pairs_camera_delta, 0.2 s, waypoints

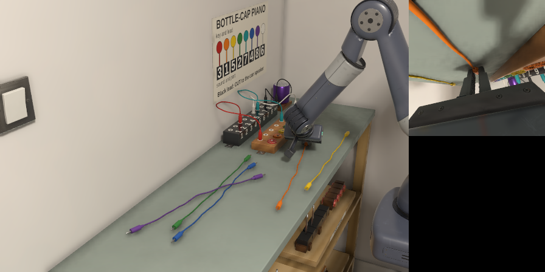R 331 17 1537, 29 30 91, -93 -12 34, 10. Base. Camera 1467, -2 -92 -40

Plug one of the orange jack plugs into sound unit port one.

position x=+0 y=+0 z=+0 rotation rx=-0.1 ry=-0.5 rz=-0.2 grip=-10 | base forward=+1 left=-1 turn_left=+0.0
